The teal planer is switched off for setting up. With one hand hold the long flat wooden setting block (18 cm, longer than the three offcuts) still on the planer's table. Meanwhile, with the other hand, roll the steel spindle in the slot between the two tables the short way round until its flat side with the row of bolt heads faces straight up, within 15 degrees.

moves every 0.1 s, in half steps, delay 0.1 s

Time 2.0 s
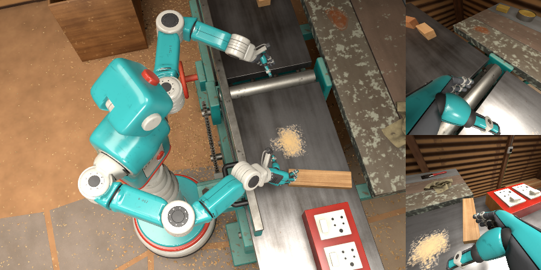C566 R534789350528564571582523447064t510492581i514569582m503570583r492570580l481569568e461758306 L529791430558565451484450415063t510508581i514431582m503430583r492430580l481431568e453752444

R517544515501482498500 L503564507495492506500
R510534510500486500500 L502548504496494505500
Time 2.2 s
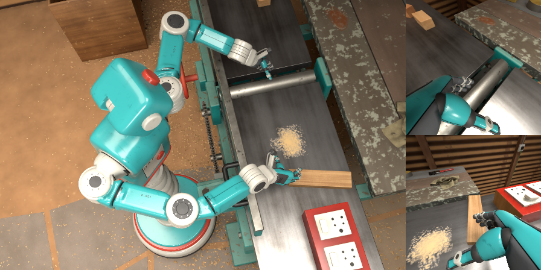C566 R536794352522564574586522454064t510492581i514569582m503570583r492570580l481569568e463762312 L529800431557566451488447416063t510508581i514431582m503430583r492430580l481431568e456753444

R501522506498490499500 L500530503498496503500
R496510502 L497512500
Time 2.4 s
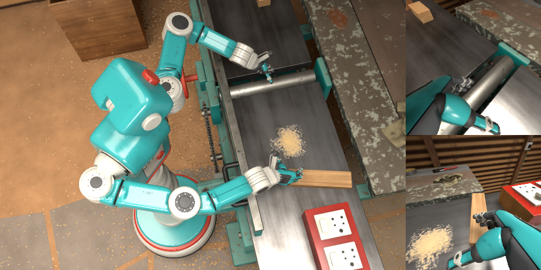C566 R538798353519564575588523458064t510492581i514569582m503570583r492570580l481569568e463764317 L530804431557566451490446416063t510508581i514431582m503430583r492430580l481431568e458754444

hold
hold
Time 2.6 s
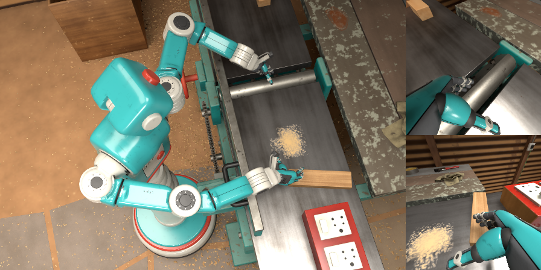C566 R538798353518564575589522459064t510492581i514569582m503570583r492570580l481569568e463765318 L530805432557566451491446416063t510508581i514431582m503430583r492430580l481431568e459754444

hold
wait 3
L496498499
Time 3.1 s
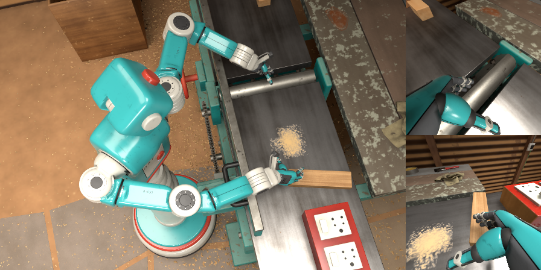C566 R538799353518564575589522459064t510492581i514569582m503570583r492570580l481569568e463765319 L530805431557566451491446416063t510508581i514431582m503430583r492430580l481431568e459754444

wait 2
R493508500
R491518499
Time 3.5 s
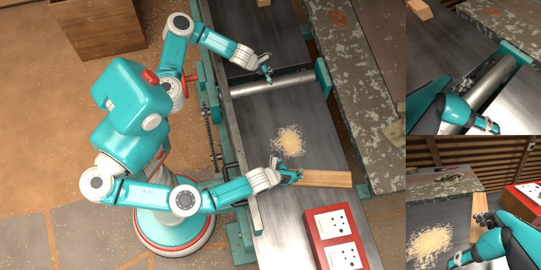C566 R538798353518564575589522459064t510492581i514569582m503570583r492570580l481569568e463765319 L530805431557566451491446416063t510508581i514431582m503430583r492430580l481431568e458754444

R491522499
R491520499
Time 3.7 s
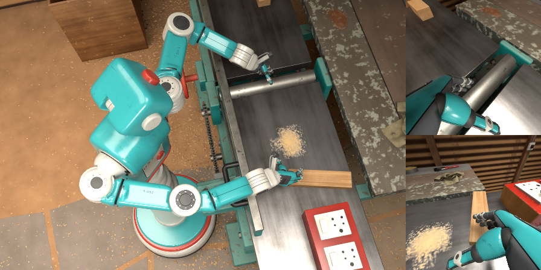C566 R538801353518564575589522459064t510492581i514569582m503570583r492570580l481569568e463766319 L530805431557566451491446416063t510508581i514431582m503430583r492430580l481431568e458754444

R493518500
R493514500
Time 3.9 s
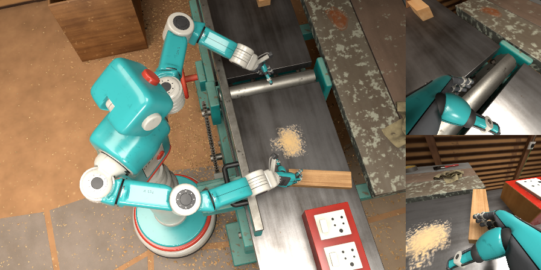C566 R537803353518564575589522459064t510492581i514569582m503570583r492570580l481569568e463767320 L530805431557566451491446416063t510508581i514431582m503430583r492430580l481431568e458754444

hold
hold
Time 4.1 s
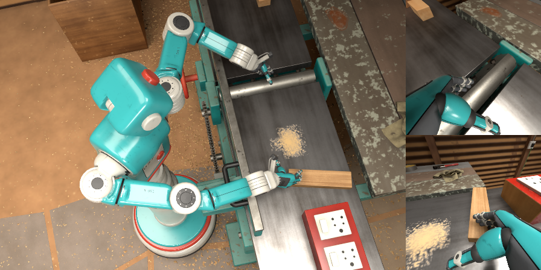C566 R537804353519564575589522459064t510492581i514569582m503570583r493570580l481569568e463768321 L530805431557566451491446416063t510508581i514431582m503430583r492430580l481431568e458754444

R494502501 L498498499
hold
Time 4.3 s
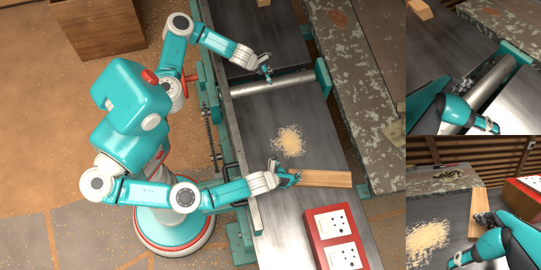C566 R537805353519564574589521459064t510492581i514569582m503570583r494570580l482569567e463768322 L529805431557566451491446416063t510508581i514431582m503430583r492430580l481431568e459754444

hold
Rl499500500
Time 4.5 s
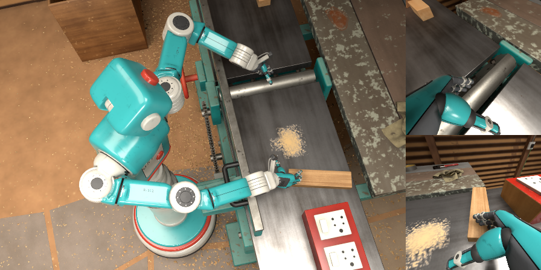C566 R537805353519564574589521459064t510492581i514569582m503570583r495570580l482569568e463768322 L529805431557566451491446416063t510508581i514431582m503430583r492430580l481431568e459754444

Rr495501500 L498506499
L500518500500498500500
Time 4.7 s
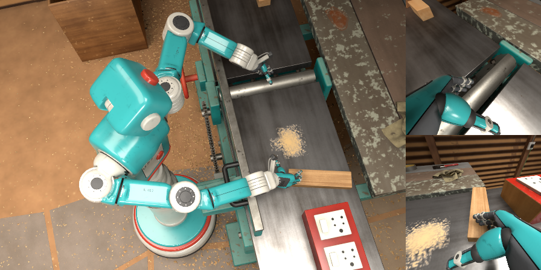C566 R537805353519564574589521459064t510492581i514569582m503570583r495570580l482569568e463768322 L529805431557566451491446416063t510508581i514431582m503430583r492430580l481431568e459754444

Rr496501500 L502524501
Rr495501500 L500524500
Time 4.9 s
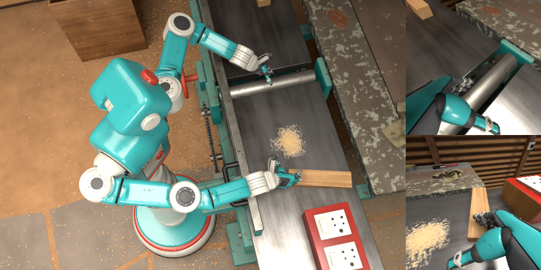C566 R537805353519564574589521459064t510492581i514569582m503570583r494570580l482569568e463768322 L530807431557566452491446416063t510508581i514431582m503430583r492430580l481431568e460755444

Rl499500500 L498516496
Rr495502500 L500504490
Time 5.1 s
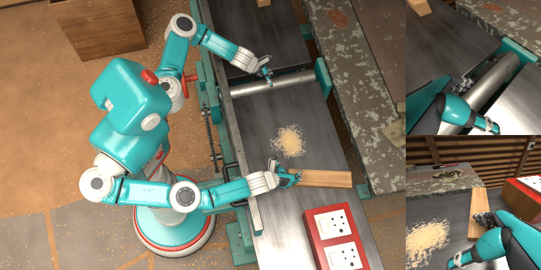C566 R537805353519564574589521459064t510492581i514569582m503570583r494570580l482569568e463768322 L530809432557566452492446416063t510508581i514431582m503430583r492430580l481431568e461755443

Rr494502500 L501498486
Rl499500500 L503496482
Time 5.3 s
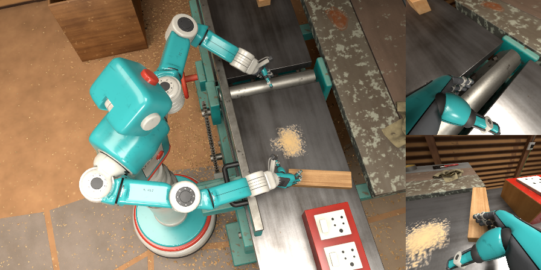C566 R537805353519564574589521459064t510492581i514569582m503570583r494570580l482569567e463768322 L530810431557566452492446416063t510508581i514431582m503429582r493428580l481431568e461756443

L502498480r499504501
Rr494501501l500499501 L502500480m500505501r499506502
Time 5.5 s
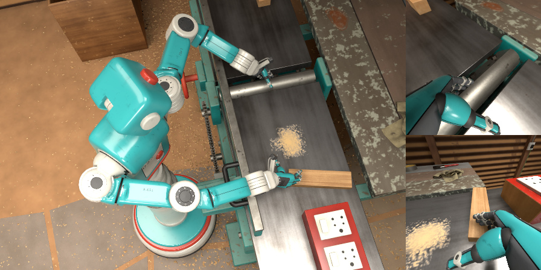C566 R537805353519564574589521459064t510492581i514569582m503570583r494571580l481569567e463768322 L530810430558567452492447416063t510508581i514431582m503426582r493425579l481431568e462756443

Rr493500501 L504502478m499507502r498508503
Rl500499500 L504504478m499508502r498509503
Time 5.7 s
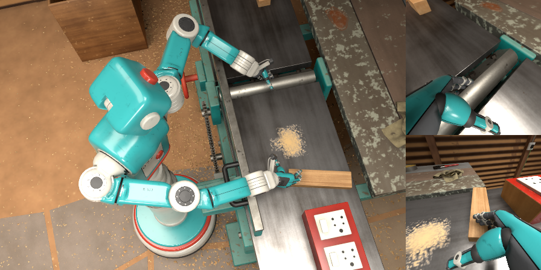C566 R537804353519564574589521459064t510492581i514569582m503570583r494571580l481569567e463768322 L530810429558567453492447416063t510508581i514431582m504425581r494425578l481431568e462756443

L505506479m498508502r497510504
Rr492500500l500501499 L505508479m498507501r497510503
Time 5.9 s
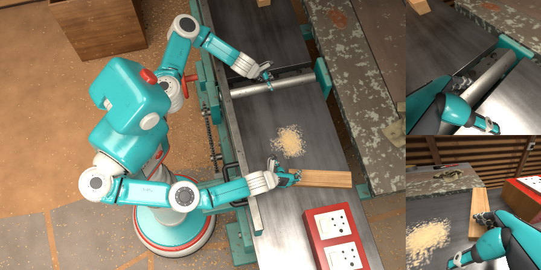C566 R537804353519564574589521459064t510492581i514569582m503570583r494571581l481568568e463768322 L530810427557567453492448415063t510508581i514431582m504428582r495426578l481431568e463756443

Rr492499500 L505508484m499500500r496508503
Lm500497499
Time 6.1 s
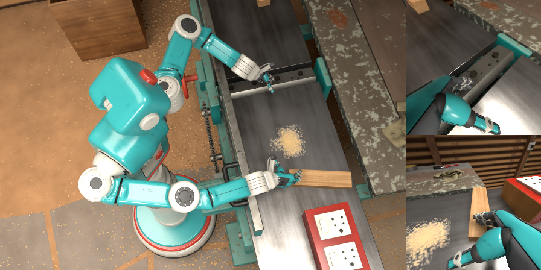C566 R537804353519564574589521459064t510492581i514569582m503570583r494571581l482566569e463768322 L531810425557567453492447415063t510508581i514431582m503434583r494431580l481431568e464756443

Lm500496499r497501501
Rr491501499 L496498499r497499500
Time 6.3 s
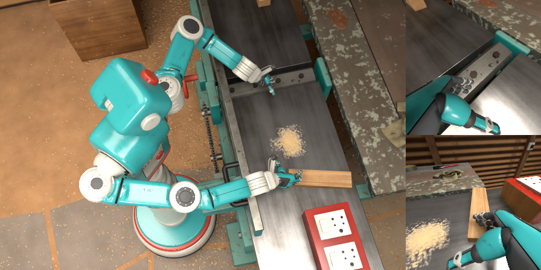C566 R538804353519564574589521459064t510492581i514569582m503570583r494569581l482567569e463768322 L532811424557567452492447416063t510508581i514431582m502432583r492436582l481431568e465756442

Lm500499500r497497499
Rr490501500 L496496499r498496499
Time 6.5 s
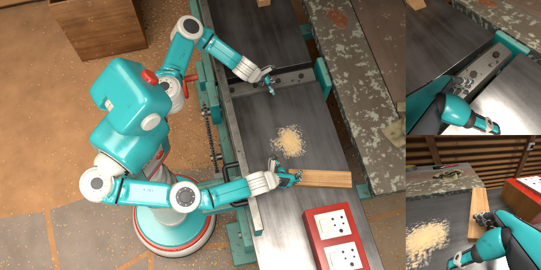C566 R537804353519564574589521459064t510492581i514569582m503570583r493569580l482567569e463768322 L532811424557566452492446416063t510508581i514431582m502430582r491437582l481431568e465756443

L496488499r499494499
R493502500r490501500 L496478499r499494498
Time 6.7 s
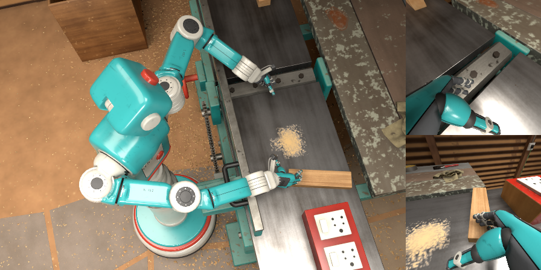C566 R538804353519564574589521459064t510492581i514569582m503570583r493570580l482567568e463768322 L531811424557566452492446416063t510508581i514431582m502430582r490436582l481431568e465756443

R493492500 L497464498r501496499
R493478500 L495450496e485498504
